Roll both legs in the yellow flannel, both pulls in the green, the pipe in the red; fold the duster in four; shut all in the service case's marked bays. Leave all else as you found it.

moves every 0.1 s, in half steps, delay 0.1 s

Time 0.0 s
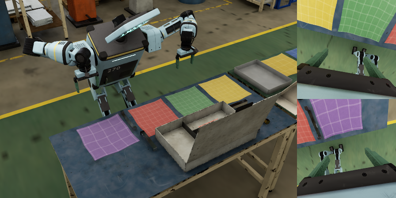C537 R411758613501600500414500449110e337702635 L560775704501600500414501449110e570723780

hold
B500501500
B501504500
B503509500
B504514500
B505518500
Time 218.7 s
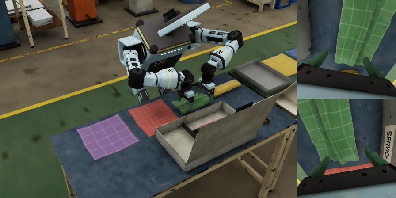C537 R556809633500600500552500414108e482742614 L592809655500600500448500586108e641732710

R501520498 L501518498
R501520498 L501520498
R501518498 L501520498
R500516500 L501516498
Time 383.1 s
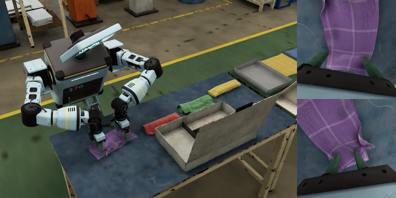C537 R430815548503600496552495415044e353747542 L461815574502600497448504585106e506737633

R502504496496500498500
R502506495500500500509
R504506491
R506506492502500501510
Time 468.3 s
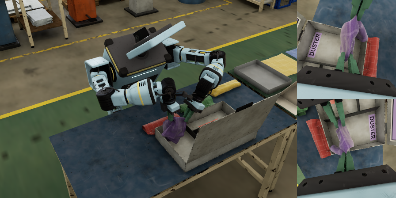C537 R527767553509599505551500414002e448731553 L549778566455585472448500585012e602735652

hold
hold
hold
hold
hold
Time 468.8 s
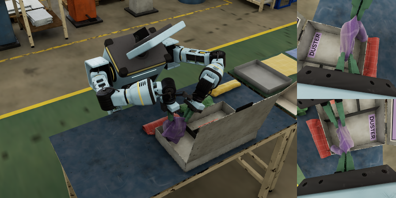C537 R527767553509599505552500414002e448731553 L549778566455585472448500585012e602735652

hold
L501504503500502500500
L501506503499500502510
L500506504499500502508
L499508506498500504524
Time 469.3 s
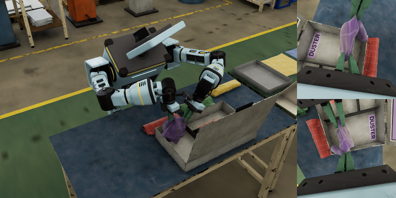C537 R527767553509599505551500414002e448731553 L549779566454584472448500585021e603735652

L496506505496500505500
L498506504496500505523
L498506505498500505500
L496508505498500505506
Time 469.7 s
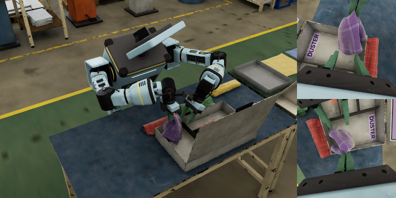C537 R527767553509599505551500414002e448731553 L548780567451582470448500585050e604738654

hold
L499502502499502502500
hold
hold
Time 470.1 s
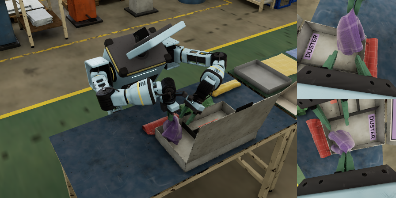C537 R527767553509599505551500414002e448731553 L548782568449580469449500586056e605739655

hold
hold
hold
hold
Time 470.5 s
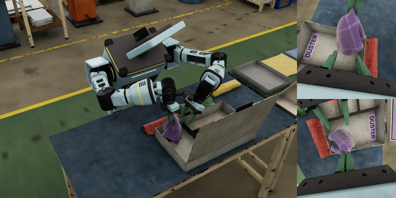C537 R527767553509599505551500414002e448731553 L548781568449580469449500586056e605739655

hold
hold
hold
hold
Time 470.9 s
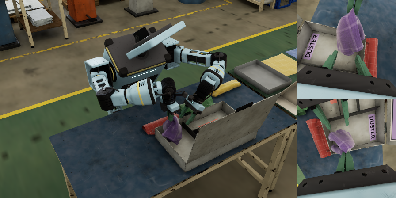C537 R527767553509599505551500414002e448731553 L548781568449580469449500586056e605739655

hold
hold
hold
hold
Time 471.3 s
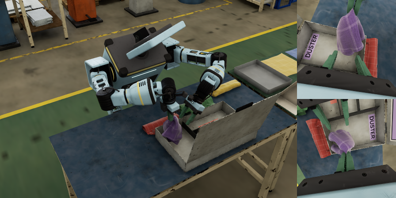C537 R527767553509599505551500414002e448731553 L548781568449580469449500586056e605739655

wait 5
R500498500 L505494504502502496500e498486499
R500496500 L511486509503508493497
R499492502 L520474515506516487500
R499490502 L527468518507520484500
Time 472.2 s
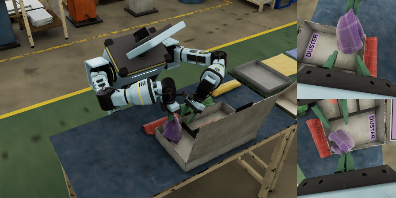C537 R527766553509599505551500414002e448731553 L549779570450583473453500588053e604736655

R500490500 L530462522509524480500
R500488500 L533462525509528480500
R500486500 L531464523506528481500
R502486501 L530472522505526483496e489470495
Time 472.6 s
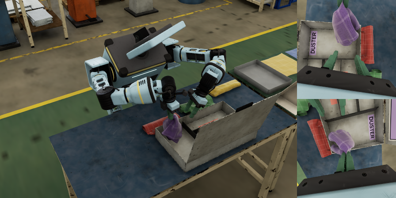C537 R527763553509599505551500414002e448730554 L556771575459590487470501596053e602730654

R503486499 L527480523504526486500
R501482498 L523482521503528488500
R501480498 L523486523502530490500
R501480498499500502500 L522486525500532491500
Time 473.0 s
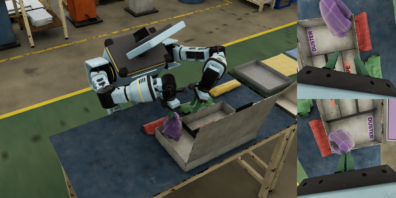C537 R527761553509599505552500414002e449728554 L561767579466594496488500599049e601727654

R501480498 L523486528498532490500
R503478499497500501500 L522486529499534488496
R502476496497500501500e508478508 L522488529499536488500e503486512
R502476496498500504500 L519488530498536490500
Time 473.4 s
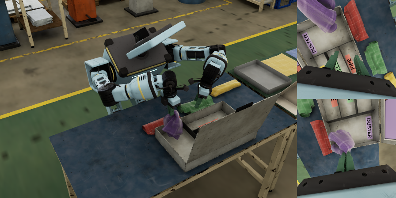C537 R528756553508600504551500414002e451726555 L566764585473596502513501599045e602726655

R502478496 L519488530496536489500
R503480499499500502500 L520492529496536489500
R501478498499500502500 L518490528497534492500
R501478498499500502500e504478511 L516490529497532492497
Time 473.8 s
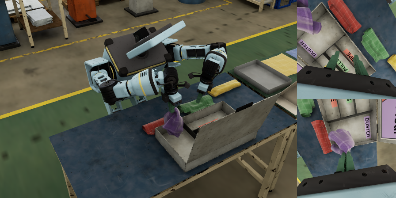C537 R528750552506600503552500414002e453721558 L571761592483598506543502590045e604724660

R502480496499500502500e506476511 L515492526497532492500
R502482496497500501500 L513492525497530492497
R502484496497500501500 L512492523497526492500e506492520
R501486498499500502500 L512494518498524495500e505492518
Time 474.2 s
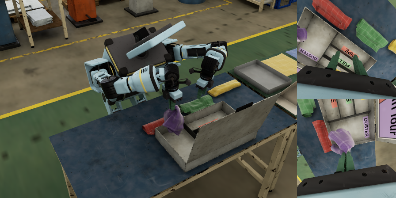C537 R528746552505600502552500414002e454718560 L574760598491599506563501578041e606723664

R501488498499500502500 L509496515497520497500
R501490498499500502500e506488507 L507496514497516497500
R501494498e504490506 L504498511499510497500
R500494500e500490504 L504498506501506498500
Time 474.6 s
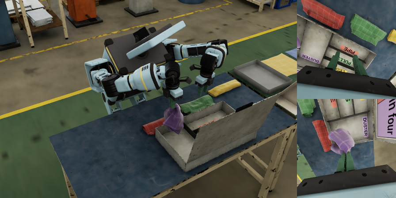C537 R528744551503600502552500414002e455716561 L575759601494600505573501569041e607723667

R500498500e502498501
Re500500500
hold
hold
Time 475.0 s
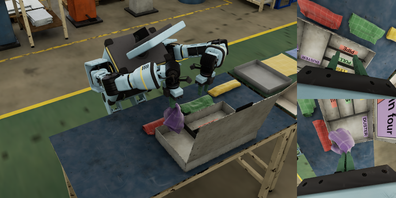C537 R529743551503600502552500414002e455715561 L576759602495600506575500567041e607723667

hold
hold
hold
hold
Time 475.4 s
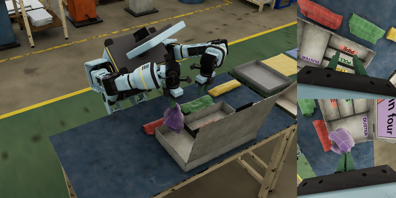C537 R529743551503600502552500414002e455715561 L576758602495600506574500567041e607723667

hold
hold
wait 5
B499498500
B498494500
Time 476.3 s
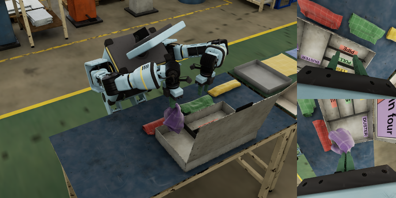C537 R529743551503600502552500414002e455715561 L576759602495600506574500567041e607723667

B497490500
B495486501
B494482501
B493479501
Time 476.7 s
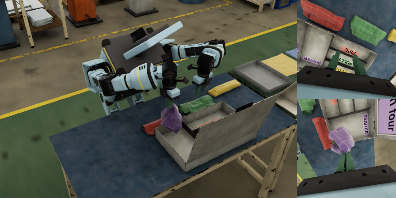C537 R524743550503600502552500414002e451715560 L571759601495600506574500567041e603723666

B492476501
B491473501
B490471501
B489469501
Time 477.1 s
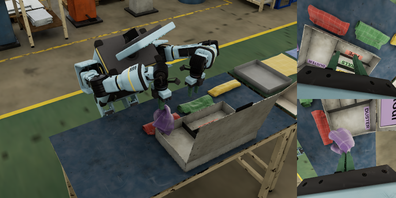C537 R511743547503600502552500415002e438715557 L558759598495600506574500567041e589723664

B489466501
B488464501
B487463502
B487463502
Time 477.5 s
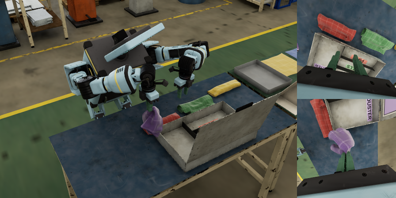C537 R496743544503600502552500415002e422715554 L542759595495600506574500567041e573723661

B487462501
B487462501
B488462502
B488463502
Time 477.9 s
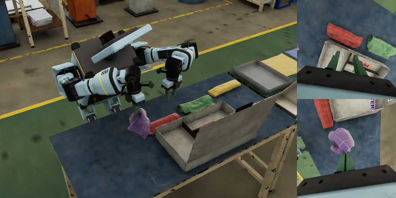C537 R479743540503600502553500415002e406715549 L525758592495600506574500568041e556723657

B488464501
B488465501
B489468501
B490470501
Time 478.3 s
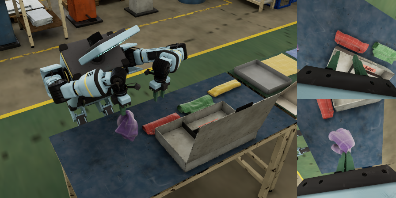C537 R465743537503600502553500415002e394715546 L511758589495600506573500568041e544723655

B491473501
B491475501
B492478501
B494481501
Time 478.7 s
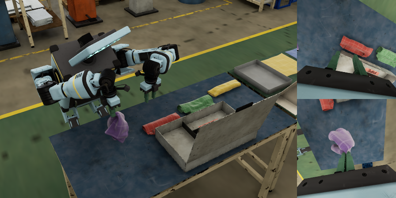C537 R454743534503600502553500415002e382715543 L500759586495600506573500568041e531723652

B495485501
B496489500
B498493500
hold
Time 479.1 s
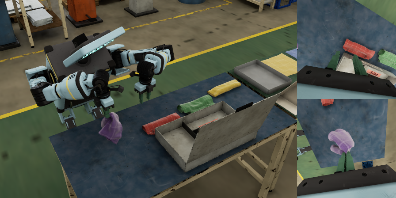C537 R447743533503600502553500415002e374715542 L493758585495600506573500568041e523723651

hold
hold
hold
hold
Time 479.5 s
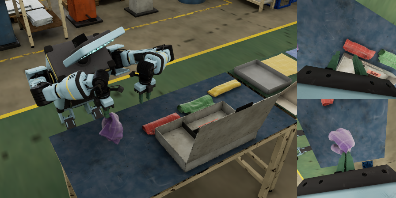C537 R448743533503600502553500415002e374715541 L494759585495600506573500568041e523723651

hold
hold
hold
hold
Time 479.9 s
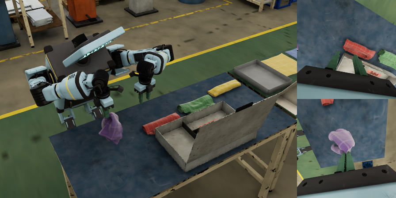C537 R448743533503600502553500415002e374715541 L494759585495600506573500568041e523723651

hold
hold
hold
hold
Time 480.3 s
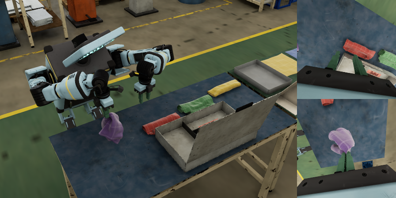C537 R447743533503600502553500415002e374715541 L494758585495600506573500568041e523723651

hold
hold
hold
hold
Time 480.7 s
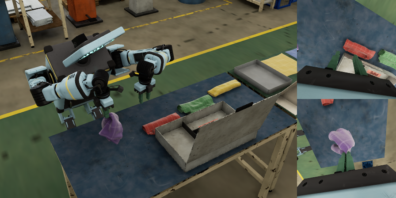C537 R447743533503600502553500415002e374715541 L494758585495600506573500568041e523723651

hold
hold
hold
hold
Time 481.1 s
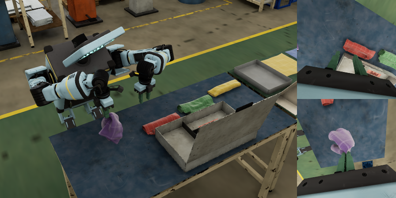C537 R447743533503600502553500415002e374715541 L494758585495600506573500568041e523723651

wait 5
R497510507
R495522517
R491540529 L499502497
R487552538 L497502497
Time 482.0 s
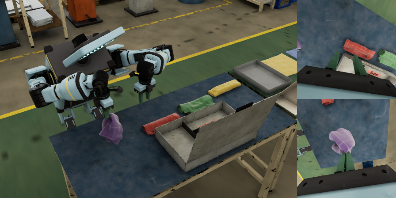C537 R446748537503600502553500415002e372717539 L493759585495600505573500568041e523723650

R483562543 L495504496
R482566545e473526482 L495504496
R482562540e476522485 L495504498
R482556536e482520487 L495506498
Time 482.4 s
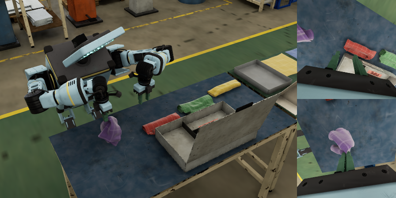C537 R443760545503600501553500415002e367722536 L493759584495600505573500568041e523723650

R480548526 L492508494498504499500
R477544518 L488510492496510498500
R469540510 L483512490495516496500
R465536504 L479516488493518495500
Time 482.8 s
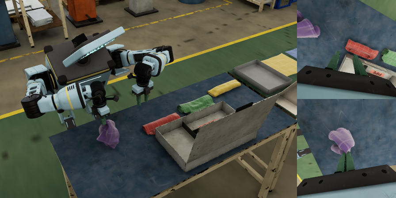C537 R439771550503600502553500415002e363726533 L490761583496600504576500565041e523723648

R462536501 L476518489493516495500
R462536503 L474518489495512498500
R463536503502504501500 L472518485
R465536504500508500500 L470520484500502500500
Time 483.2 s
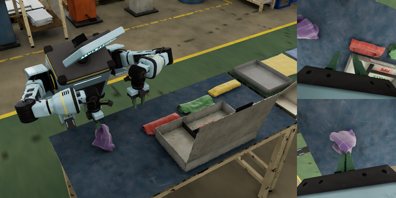C537 R430779551503600502553500415002e355731531 L485765580500600500583500556041e522725646

R465538504499516502500 L465524480e486502472
R465538504498522504500e471508496 L463524479e484500471
R465538504500524504500 L460524478e481500468
R463536503501526503500 L458526477
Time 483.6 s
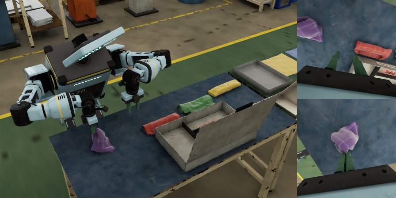C537 R423787552502600501541500409002e348735529 L477770575500600500583500556041e519725640

R463536503499526502500 L456528476
R463536505499522502500 L456528476
R463534505499516502500 L458526477
R463532505499512502500 L458524477
